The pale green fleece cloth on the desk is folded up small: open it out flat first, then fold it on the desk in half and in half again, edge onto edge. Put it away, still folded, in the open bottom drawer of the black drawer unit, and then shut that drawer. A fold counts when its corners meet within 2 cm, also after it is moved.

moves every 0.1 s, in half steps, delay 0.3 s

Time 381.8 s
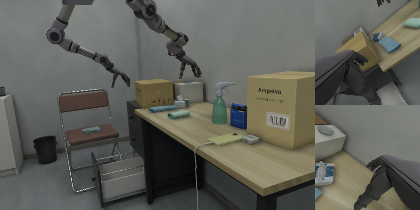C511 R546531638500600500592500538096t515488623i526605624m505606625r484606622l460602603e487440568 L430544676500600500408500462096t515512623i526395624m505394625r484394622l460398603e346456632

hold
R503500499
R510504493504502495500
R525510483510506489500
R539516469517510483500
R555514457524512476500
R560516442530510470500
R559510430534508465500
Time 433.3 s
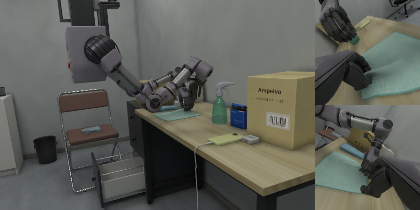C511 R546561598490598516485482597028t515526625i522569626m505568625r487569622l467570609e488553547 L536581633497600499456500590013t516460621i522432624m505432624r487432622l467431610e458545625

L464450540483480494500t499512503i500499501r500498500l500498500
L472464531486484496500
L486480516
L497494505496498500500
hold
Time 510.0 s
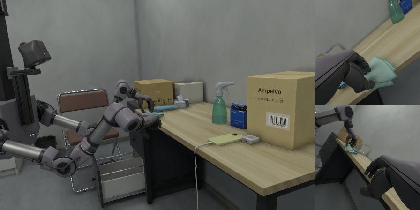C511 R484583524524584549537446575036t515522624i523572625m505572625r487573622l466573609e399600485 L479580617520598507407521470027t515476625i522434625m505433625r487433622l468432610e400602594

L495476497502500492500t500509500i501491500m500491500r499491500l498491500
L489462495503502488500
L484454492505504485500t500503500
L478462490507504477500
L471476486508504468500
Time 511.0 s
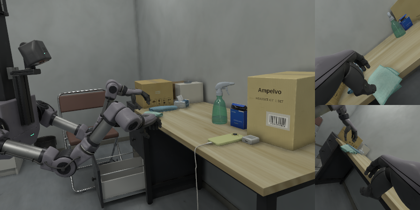C511 R484583524524584549537446575036t515522624i523572625m505572625r487573622l466573609e399600485 L472569614545589513415547476050t515486625i523421625m505420625r486421622l465420610e396609591

hold
hold
hold
L494512493502500492500t500501500i500499500m500499500r500499500l500499500
L485524484504502482500
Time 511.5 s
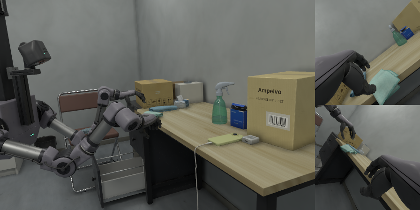C511 R484583524524584549537446575036t515522624i523572625m505572625r487573622l466573609e399600485 L467567611559579516423561481050t515486625i523421625m505420625r486421622l465420610e390618588

L476540476506502474500t500502500i500498500m500498500r500497500l500498500
L471552471507500466500i500498500r500498500
L476564476508500464500
L482568481508500464500
R499500502 L491560487507500470500
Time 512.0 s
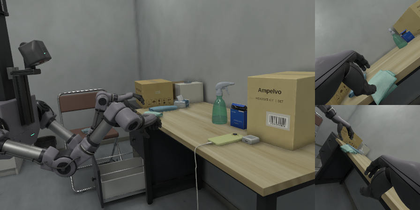C511 R484583524524584549537446575036t515522624i523572625m505572625r487573622l466573609e399600485 L465571608568571517431570483052t515487625i523420625m505419625r486420622l465419610e383626583

L495548491506500478500
L501528494503500488500
hold
hold
L502500501
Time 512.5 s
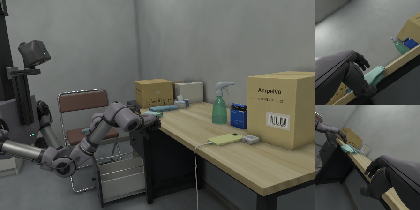C511 R484584524523584549537446576036t515522624i523572625m505572625r487573622l466573609e399600485 L461586604585549522453587488054t515488625i524419625m505418625r486418622l465418610e357642574

Lt500498500i500502500m500502500r500502500
L503492504497500507500i500501500m500501500r500504500l501503500
L506482507495498515500t500494500i500503500m500502500
L513468510493494525500t500499500i500501500r500501500l500499500
L516462514491492533500t500498500i500502500r500501500l500501500
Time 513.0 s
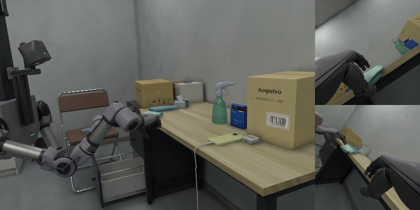C511 R484583524524584549537446575036t515522624i523572625m505572625r487573622l466573609e399600485 L462587603586547522454588489054t515488625i524419625m505419625r486418622l465418610e355643574

L517460515490494535500t501493499i500504500m500503500
L517464515490494535500t500499500i500501500m500501500
L517468517490492535500t500501500m500501500
L519472516488492534500i500499500
L523478517488492534500
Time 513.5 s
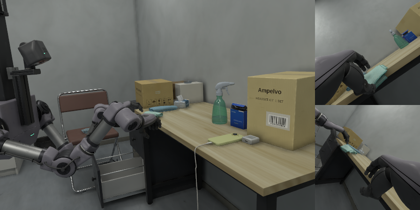C511 R484583524524584549537446575036t515522624i523572625m505572625r487573622l466573609e399600485 L464580606571567521436574480047t515483624i523422625m505421625r486422622l465421610e373633576

L525482518487492533500
L526484519487492533500
L529488518487492533500
L531494519487492533500
L531496519487490532500
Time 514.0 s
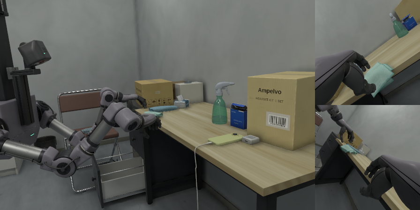C511 R484583524524584549537446575036t515522624i523572625m505572625r487573622l466573609e399600485 L469574611546587516419549468047t515484624i523422625m505422625r486422622l465421610e392615583

L529500518487490532500
L525504516487492532500
L522514515489494524500
L516522512493496514500
L510530507496500509500
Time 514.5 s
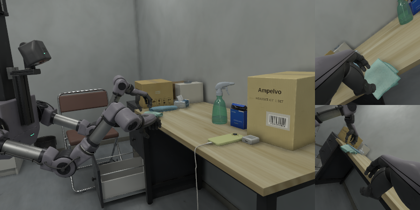C511 R484583524524584549537446575036t515522624i523572625m505572625r487573622l466573609e399600485 L476573615516598507411517457047t515484624i523422625m505422625r486422622l465421610e403596590

L505534503497500505500
L504532500498500504500
L503522499
L500512500
hold
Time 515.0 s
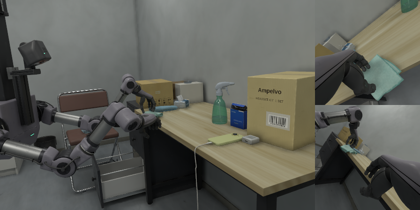C511 R484584524524584549537446575036t515522624i523572625m505572625r487573622l466573609e399600485 L479579618501600500411501454047t515484624i523422625m505422625r486422622l465421610e405591593

hold
L500502500499500502500
hold
hold
hold
